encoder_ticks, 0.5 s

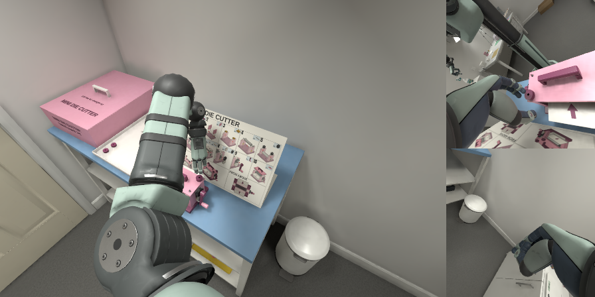R joints 148 23 -52 119 -48 -7 -61, 392 -411 244, -1 0 -100, 94 35 -1, 0, tips 18 37 68, 15 38 104, 5 37 62, -9 34 56. L joints 118 49 -36 66 -57 -73 -127, 311 521 155, 0 -1 -100, 45 89 0, 38, tips 13 -14 104, 20 -65 105, 5 -65 105, -9 -34 55. Torso joints 840. Base. Head 54 46. Camera 101 67 755, 41 57 -72, 81 -58 0
3727,2313,1460,3407,1505,1973,1356,0,18,37,68,15,38,104,5,37,62,-9,34,56,3387,2607,1639,2801,1394,1222,597,38,13,-14,104,20,-65,105,5,-65,105,-9,-34,55,840,0,0,2048,2666,2569

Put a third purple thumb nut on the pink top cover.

3727,2314,1461,3406,1505,1973,1357,0,19,37,67,14,39,104,5,37,62,-9,34,56,3466,2708,1675,2795,1474,1249,732,38,13,-14,104,20,-65,105,5,-65,105,-9,-34,55,840,0,0,2048,2665,2569
